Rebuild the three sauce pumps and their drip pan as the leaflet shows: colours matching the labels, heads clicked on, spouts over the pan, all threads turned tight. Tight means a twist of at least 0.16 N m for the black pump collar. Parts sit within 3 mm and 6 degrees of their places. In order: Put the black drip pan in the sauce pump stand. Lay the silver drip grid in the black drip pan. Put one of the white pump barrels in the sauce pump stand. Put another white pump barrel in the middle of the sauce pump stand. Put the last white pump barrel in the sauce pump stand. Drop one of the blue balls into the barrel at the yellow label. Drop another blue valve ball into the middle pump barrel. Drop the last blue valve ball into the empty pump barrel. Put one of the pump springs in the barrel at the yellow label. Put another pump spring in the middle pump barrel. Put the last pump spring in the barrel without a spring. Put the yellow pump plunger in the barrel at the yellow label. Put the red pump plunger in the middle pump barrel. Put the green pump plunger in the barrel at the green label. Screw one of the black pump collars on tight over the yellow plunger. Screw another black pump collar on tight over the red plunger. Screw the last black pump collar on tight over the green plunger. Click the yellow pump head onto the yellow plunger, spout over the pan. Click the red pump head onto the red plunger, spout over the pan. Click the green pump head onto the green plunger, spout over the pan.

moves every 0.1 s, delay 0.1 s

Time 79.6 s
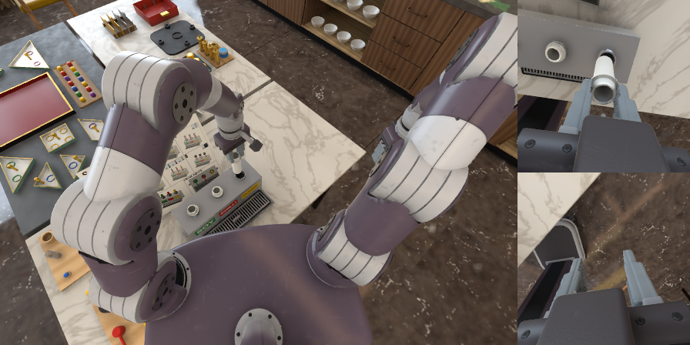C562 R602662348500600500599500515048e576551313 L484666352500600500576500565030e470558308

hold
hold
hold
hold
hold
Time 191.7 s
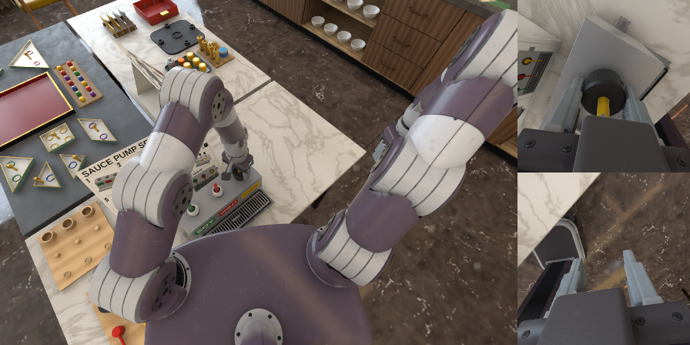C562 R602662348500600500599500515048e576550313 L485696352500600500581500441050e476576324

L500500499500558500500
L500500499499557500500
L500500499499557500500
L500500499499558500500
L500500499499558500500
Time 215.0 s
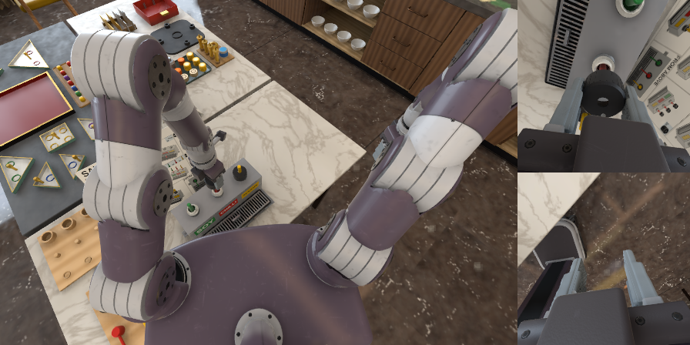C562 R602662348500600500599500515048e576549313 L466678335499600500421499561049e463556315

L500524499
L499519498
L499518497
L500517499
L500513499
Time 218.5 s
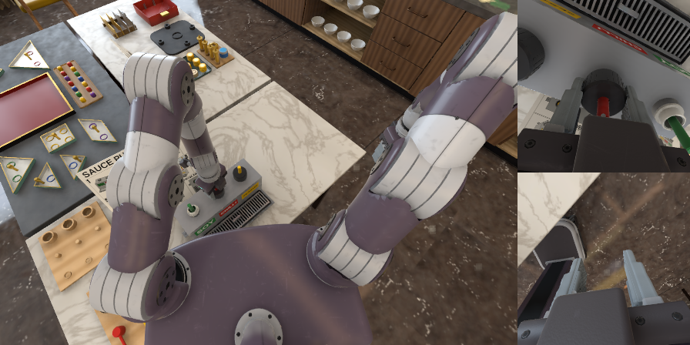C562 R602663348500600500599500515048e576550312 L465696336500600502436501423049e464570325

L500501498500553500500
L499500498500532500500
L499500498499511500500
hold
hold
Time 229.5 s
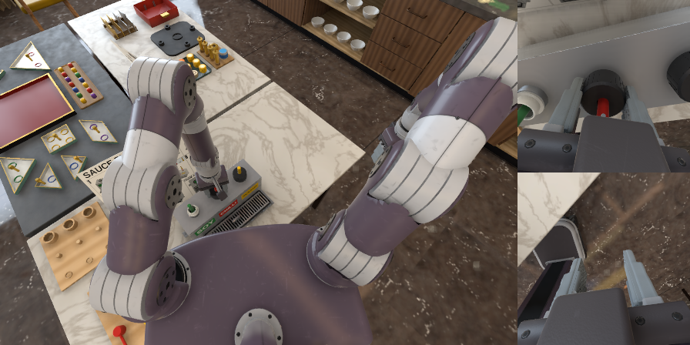C562 R601664348500600500599500515048e575552313 L465698335499600497598501521050e463572326

L499499502501558498500
L499499502501558498500
L499499502500558499500
L499499502500558499500
L499499502501558498500
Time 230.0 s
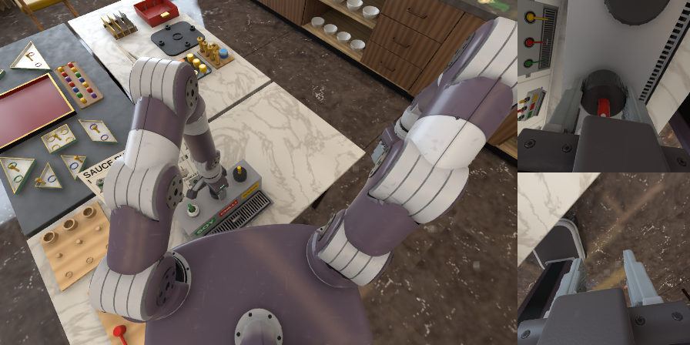C562 R601664348500600500599500515048e575552313 L465698335498600499553500415050e465573326

L499499502501558498500
L499499502500558499500
L499499501501558500500
L499499501501558500500
L500499501501559499500
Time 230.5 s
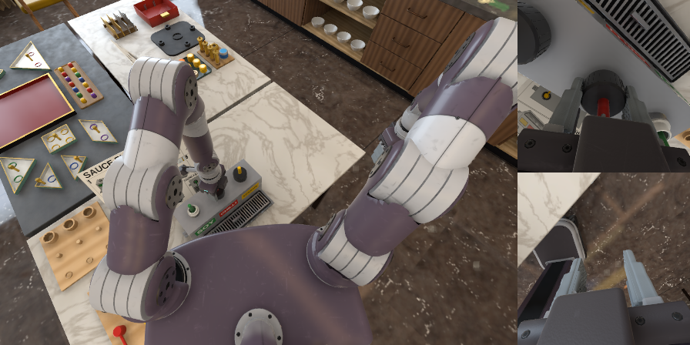C562 R601664348500600500599500515048e575552313 L465699335499600500458500409050e464573326

L500499501501558499500
L500499501501553499500
L500499501501532498500
L500499501500511498500
hold
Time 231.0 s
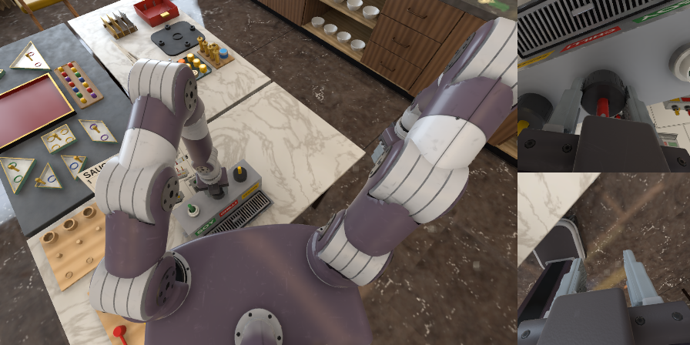C562 R602664348500600500599500515048e575552313 L465699335499600501402499482050e464573325

hold
L500499501501499499500
hold
hold
L500499501500484500510
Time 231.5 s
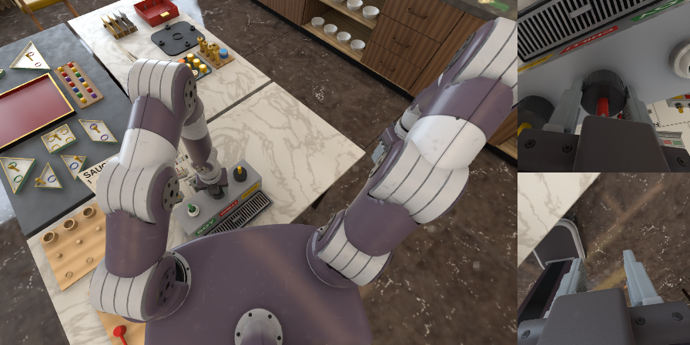C562 R602664348500600500599500515048e576552313 L465699336499600501401500484050e464573325

L500499501501468500509
L500499501501456500500
L499499499500449500500
L498499498500447500500
L498500499500446501500
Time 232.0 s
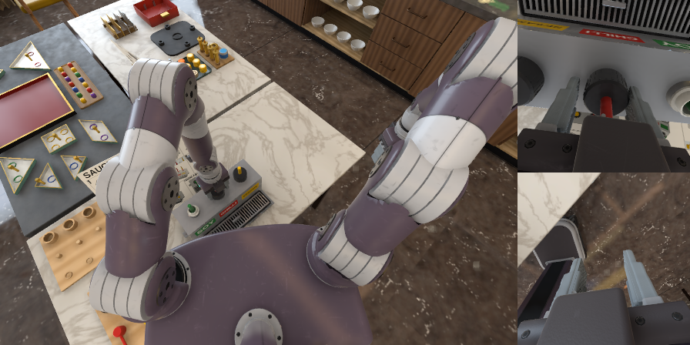C562 R602664348500600500599500515048e575552312 L465698336499600501437500422059e464572325

L499500499500446501500
L500500498500447500500
L499500498500447500500
L498500498500447500500
L499499499500447500500
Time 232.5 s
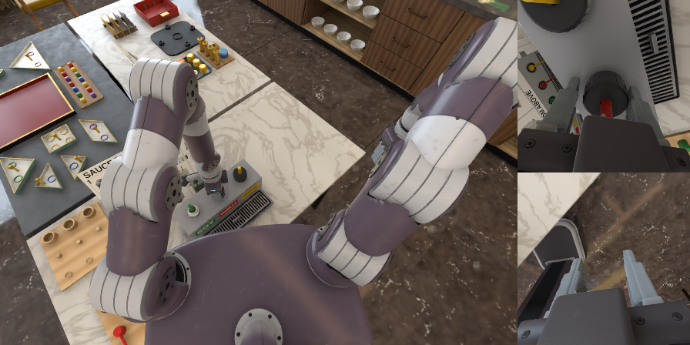C562 R602664348500600500599500515048e575552312 L465699336498600500536500407059e465573326

L499499498500447501500
L499500498500447500500
L499500498500447500500
L499500498500447500500
L499500499500447501500
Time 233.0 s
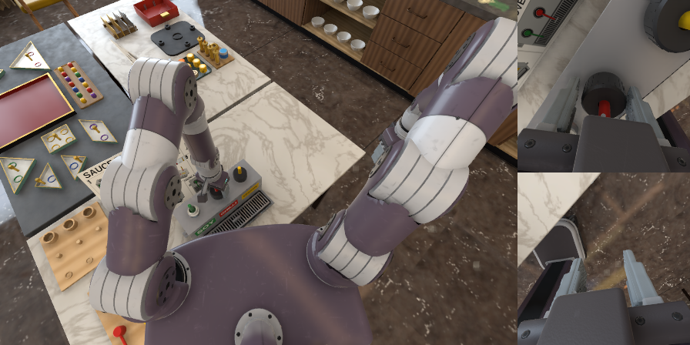C562 R602664348500600500599500515048e575552312 L465699336499600498597500474059e464573326

L499499499500447501500
L499499499500447501500
L499499500500447501500
L499499500501447500500
L499499499501447500500
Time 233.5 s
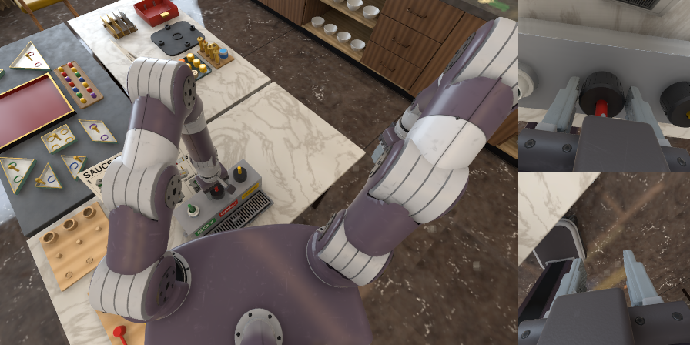C562 R602664348500600500599500515048e575552312 L465699336501600498571501570059e464573326

L499499499500447500500
L499499499500447500500
L499499499500451501500
L499499499501470501500
hold
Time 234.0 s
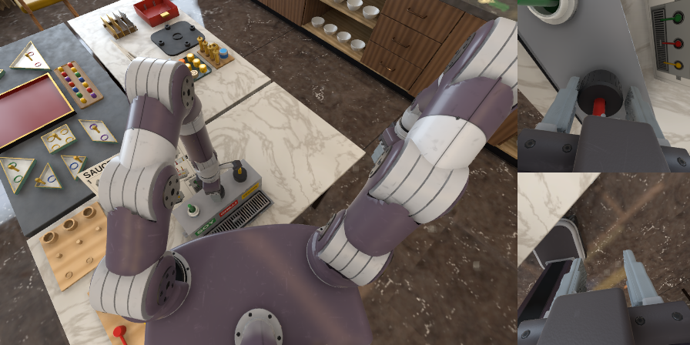C562 R602664348500600500599500515048e575552312 L465699336502600500477501597059e463572326

L499500499500499500500
hold
hold
L499499499500517499486
L500499499500534499500
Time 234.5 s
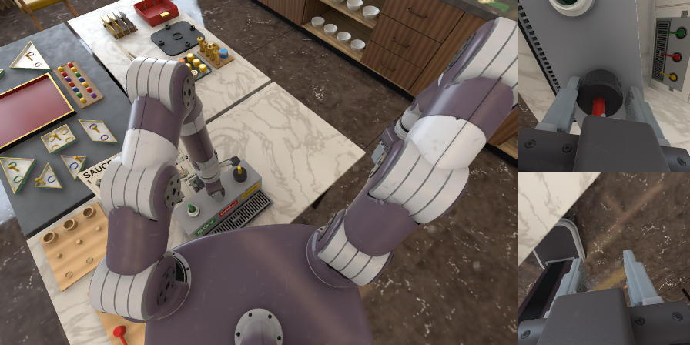C562 R602664348500600500599500515048e575552312 L465699336501600500472501596059e463573326

L499500501501545500500
L499500502501553499500
L499500502500557499500
L499500501500558499500
L499500501501558499500
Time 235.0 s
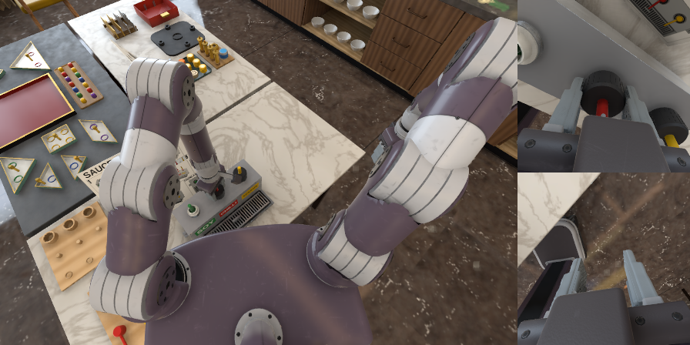C562 R601664348500600500599500515048e575552313 L465699335501600498553501585050e463573326

L499500501500557499500
L499500501500557499500
L499500501501555499500
L499499501501545499500
L499499501501534499500
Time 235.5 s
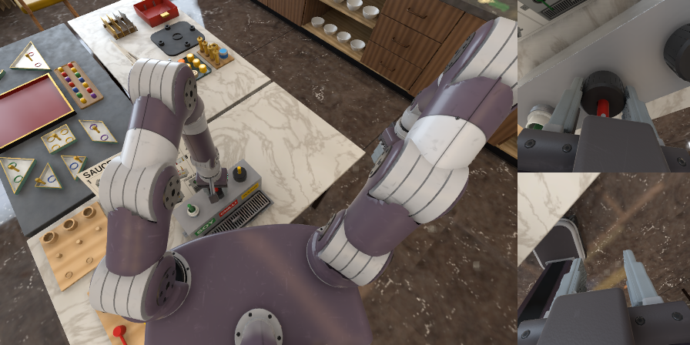C562 R601664348500600500599500515048e575552313 L465699335499600498599501484050e464573326

L499499501500529499500
L498499501500528499500
L498499501501528499500
L498499501501529499500
L498499501501529499500
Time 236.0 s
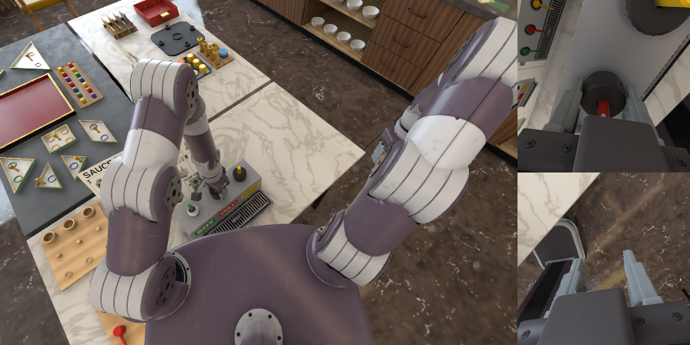C562 R601664348500600500599500515048e575552313 L465699336498600498575501434050e464573326

L498499501501528499500
L498499501500528499500
L498499501500528499500
L498499501500528499500
L498499501500528499500
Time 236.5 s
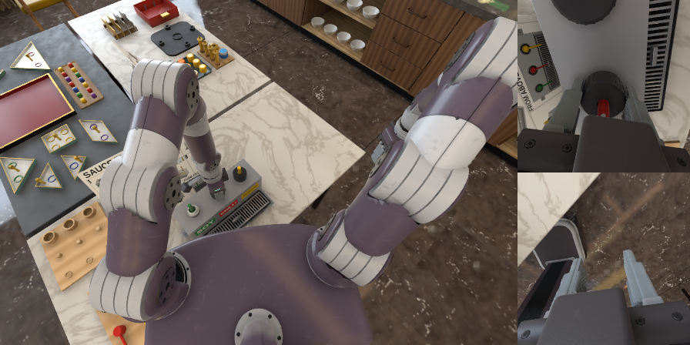C562 R601664348500600500599500515048e575552313 L465699336498600500531500405050e465573326

L498499501500528499500
L498499501500528499500
L498499501500528499500
L498499502501529500500
L498499502501529500500
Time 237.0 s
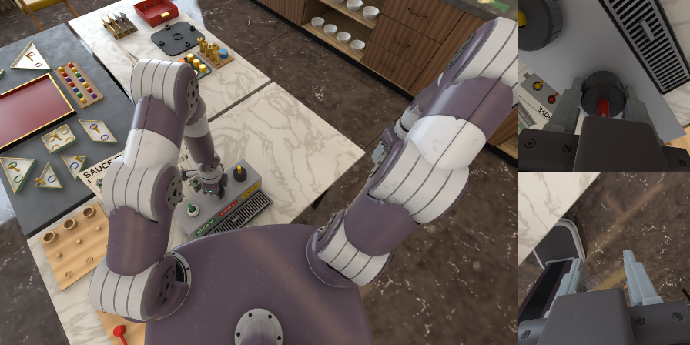C562 R601664348500600500599500515048e575552313 L465699336499600500478500403050e464573326

L498499502501528500500
L498499502501528500500
L499500499500496500500
hold
hold
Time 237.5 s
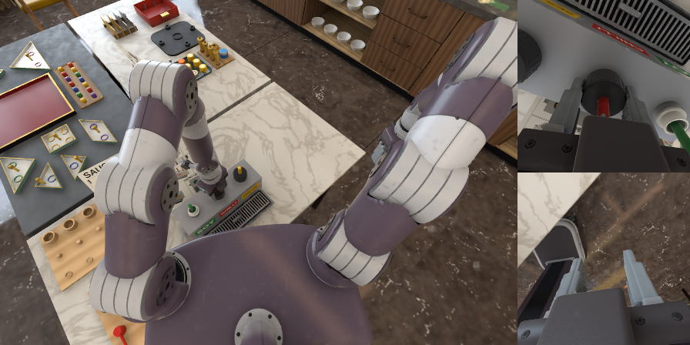C562 R602664348500600500599500515048e576552313 L465699335498600501452500413050e465573325

hold
hold
L502500497499508499500
L503500497499516498500
L503500496499519498500
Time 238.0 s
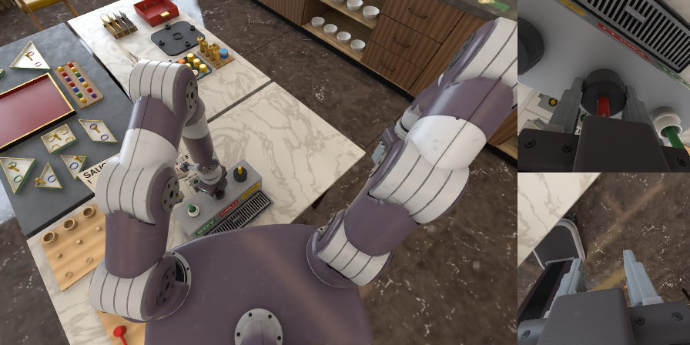C562 R602664348500600500599500515048e576552312 L465699335499600500452500412050e465573325

L502500497500519499500
L501500497500512499500
L500500498500505499500
hold
hold
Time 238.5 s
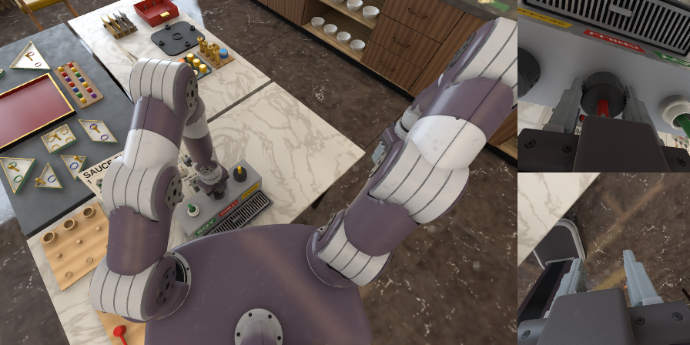C562 R602664348500600500599500515048e576552312 L466699335500600500433500426050e465573326

L500500499500501500514
hold
hold
hold
hold
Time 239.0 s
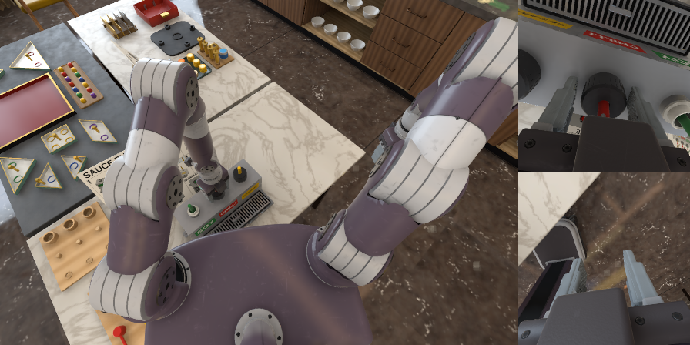C562 R602664348500600500599500515048e575552312 L466699335500600500432500426064e465573326

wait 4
L499499499
L498495499
L498488499501500501500
L497476498500499501500
Re500500501 L496466496499497500500e495470481
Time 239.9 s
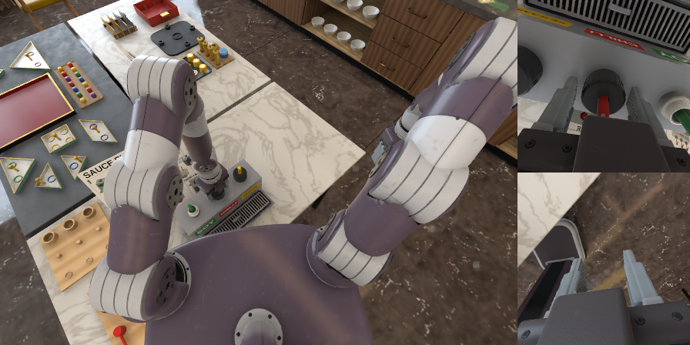C562 R602664348500600500599500515048e576551313 L465696335499600501432500426064e464568324

L491467491499489499500e489471477
L485463479498479498500
L477466469499466498500
L470487466500460499500
L469497468500461500500
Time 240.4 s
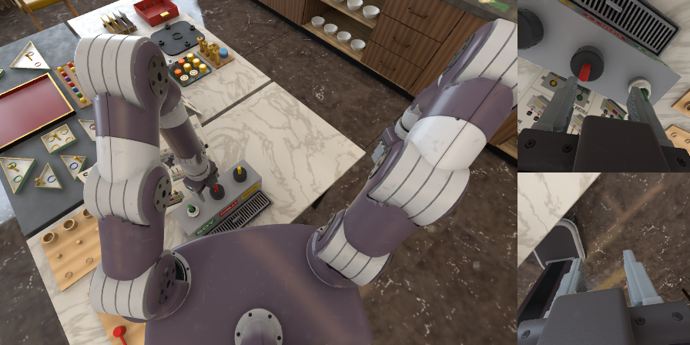C562 R602664348500600500599500515048e575552312 L457681326500600500464500407064e455555314

L472500470499464500500
L474502471499465500500
L471503469500462500500
L468506465500458500500
L466511464499457500500
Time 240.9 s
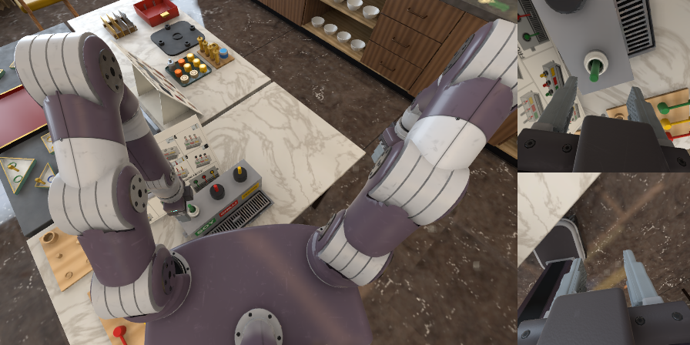C562 R602664348500600500599500515048e575552312 L441682309501600501535500406064e438556312

L466515465499457501500
L467518465499456501500
L467519465499456501500
L467520465500456501500
L467520465500456501500
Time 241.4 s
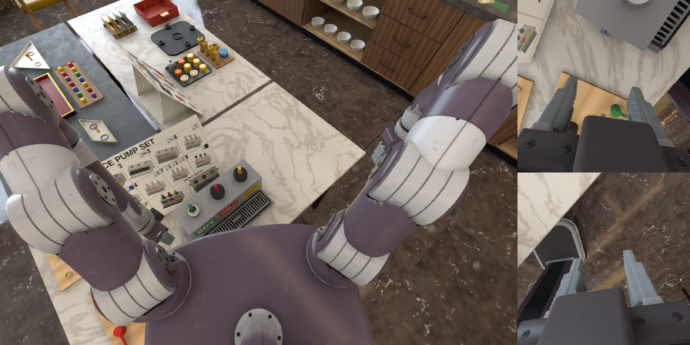C562 R602664348500600500599500515048e576552312 L423691290501600500593499463064e406569303

L467520465499457501500
L467520465499457501500
L467521466499456500500
L467521466499456500500
L467520466499456501500
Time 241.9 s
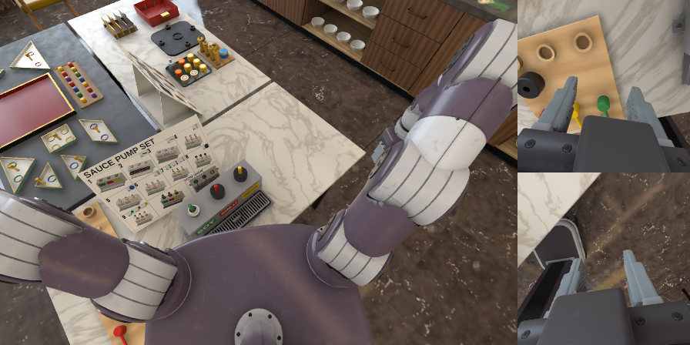C562 R602664348500600500599500515048e576552313 L405703271501600500590499544064e384580274

L467520465499456501500
L467520465499457501500
L467520467499458501500
L470519470499461501500
L473516473499466501500
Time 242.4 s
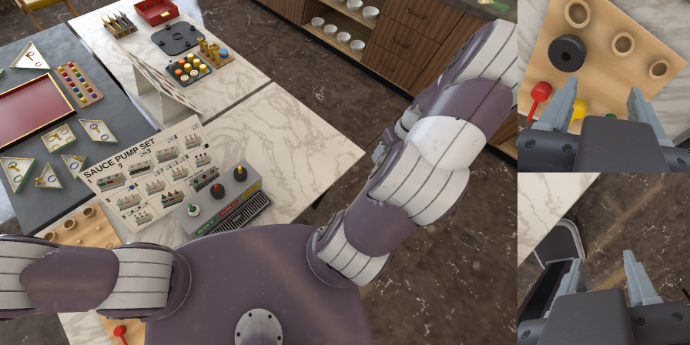C562 R602664348500600500599500515048e576552313 L387714253500600500530500595064e378588251

L481511481500475500500
Re500499500 L489506489500485500500e514506492
L495503494
L500499499499498501500
hold
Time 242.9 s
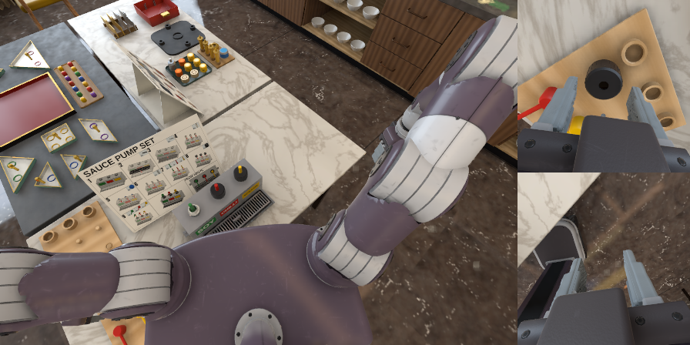C562 R602663348500600500599500515048e576551313 L380718245500600500498500600064e381591246

L500500500
L500501499
L500505499
L501510500
L501514500
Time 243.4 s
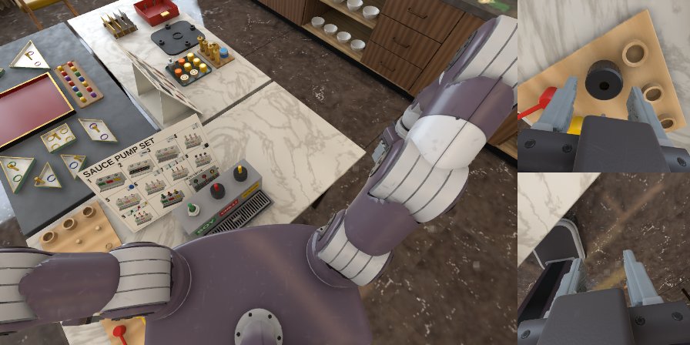C562 R602663348500600500599500515048e576551313 L379719245500600500497500600064e381593246

L500517500
L500515500
L501510500
L501504500
hold
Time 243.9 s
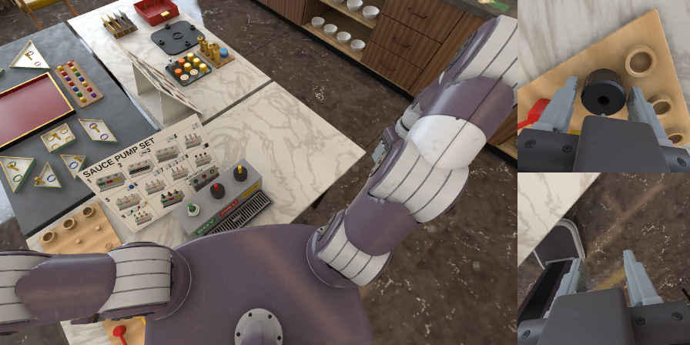C562 R602663348500600500599500515048e576551313 L380726245500600500497500600064e380600246

hold
hold
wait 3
L500500500500500500481
hold
hold
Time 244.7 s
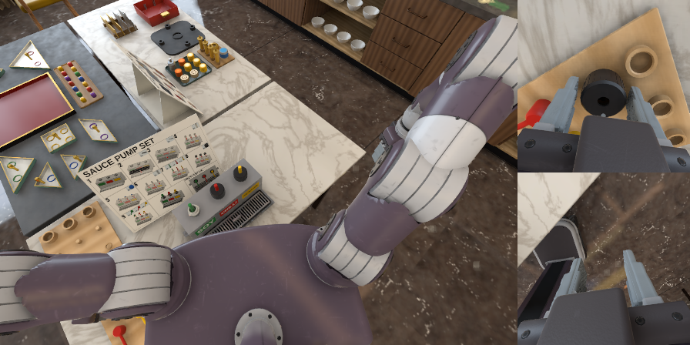C562 R602663348500600500599500515048e576551313 L379727245500600500497500600050e379600246

L501499500
L501497500
L501492501
L503485503501499500500
L511479511501497500500
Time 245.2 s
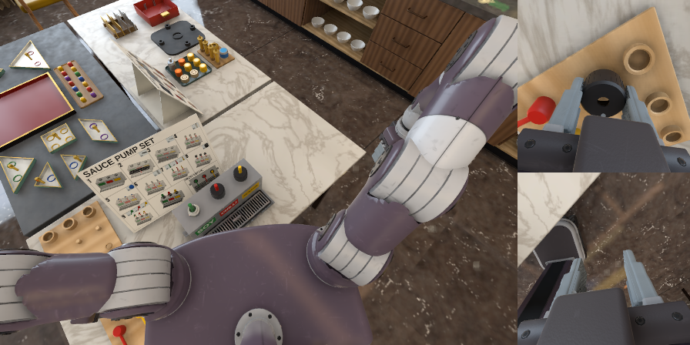C562 R602663348500600500599500515048e576551313 L380723246499600500496500600050e380596247

L520476520500494499500
L529474530500491499500
L536473538500488500500
L540472541501487499500
L541471541501487499500
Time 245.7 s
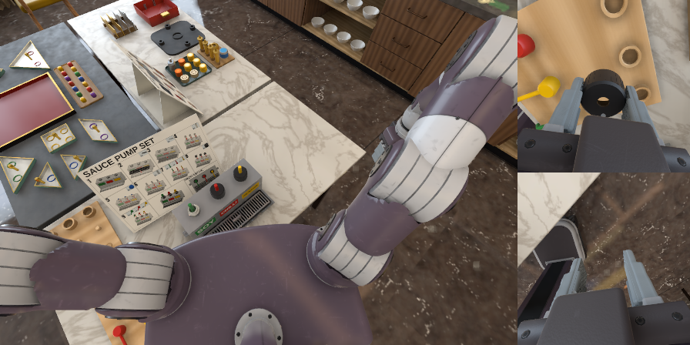C562 R602663348500600500599500515048e576551313 L394710261499600499480501598050e384586260

L541471541501487499500
L541472541501487499500
L541472541501487499500
L540472541501487499500
L540471540501487499500
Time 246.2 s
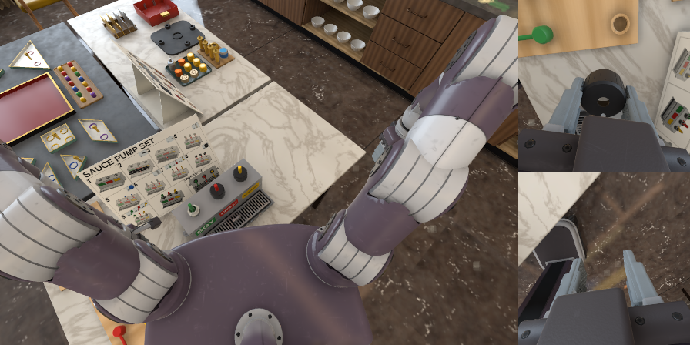C562 R602663348500600500599500515048e576551312 L418693287499600499454500589050e410567297

L540472540501487499500
L539474541501487499500
L538477541501487499500
L535483539501487498500
L530489534501489498500
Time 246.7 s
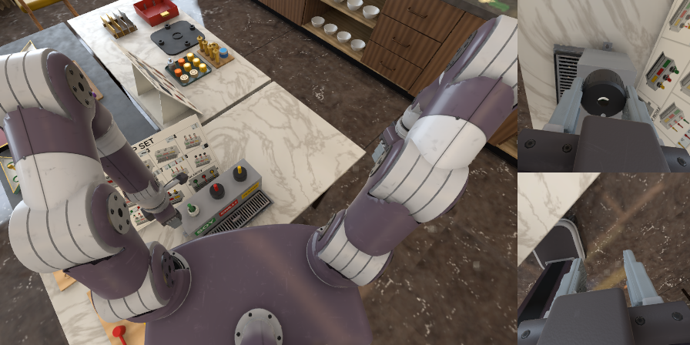C562 R602663348500600500599500515048e575551312 L440680310499600500433500575050e441554305

L520494524501493499500
L512497515500496500500
L505498507
L501498502
hold
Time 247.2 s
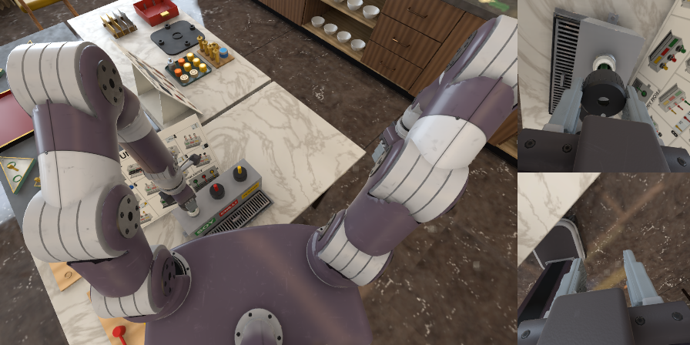C562 R602663348500600500599500515048e575551312 L446678318500600500428500570050e448553306

hold
L500508498
L500517499
L499522499
Re500501500 L499524498501499500500e498523524
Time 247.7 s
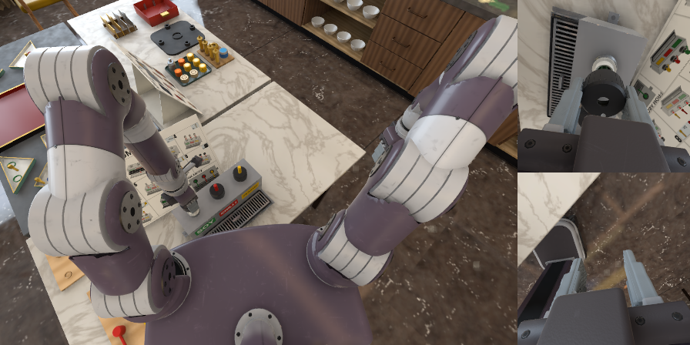C562 R602663348500600500599500515048e575551312 L446685318500600499428500569050e447559311

L499524499
L500522499
L500516498
L499510498
hold
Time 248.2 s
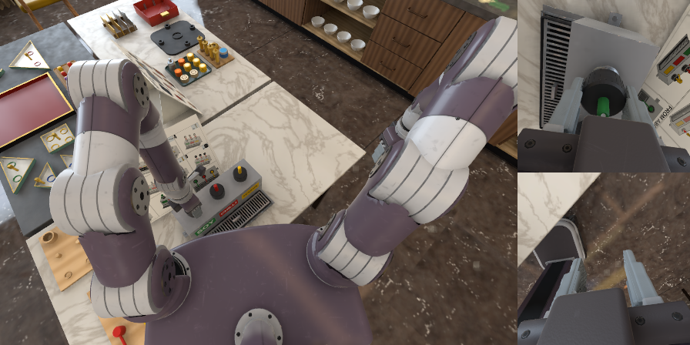C562 R602663348500600500599500515048e575551312 L446696318500600500428500569050e447569320

hold
L499502499
hold
hold
hold
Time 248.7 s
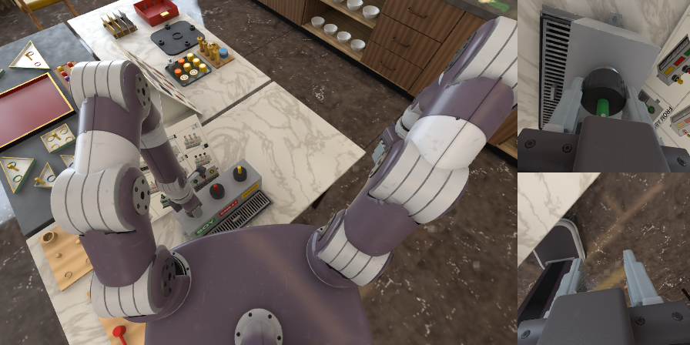C562 R602663348500600500599500515048e575551312 L446696318499600500427499569050e447569320

L498501498500516500500
L498501498500534499500
L498501497500545499500
L499501498500553500500
L499501499500557500500
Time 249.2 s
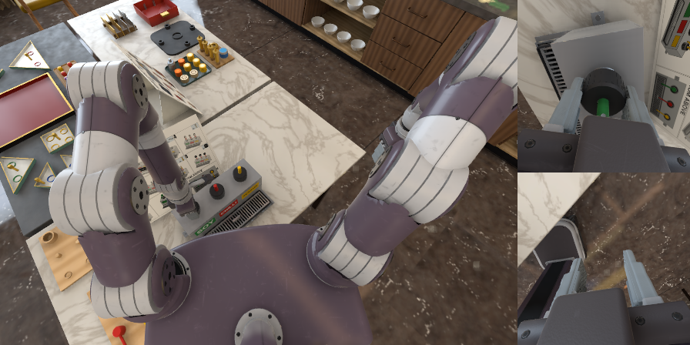C562 R602663348500600500599500515048e575551312 L446696318500600500484500599050e446569320

L499501499500557500500
L499501499500557500500
L499501500500557500500
L499501500501557500500
Re500501500 L500501501501557500500e500502504
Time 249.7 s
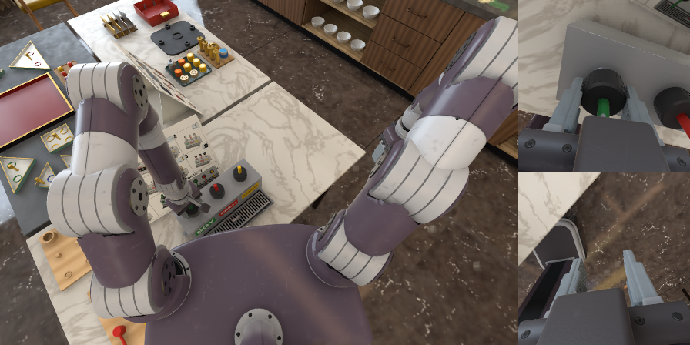C562 R602663348500600500599500515048e575551313 L446696317500600500580500560050e446569319

L500501501501558500500
L500501501501558499500
L500501501501557499500
L501501500501557500504
L501501500500557499500
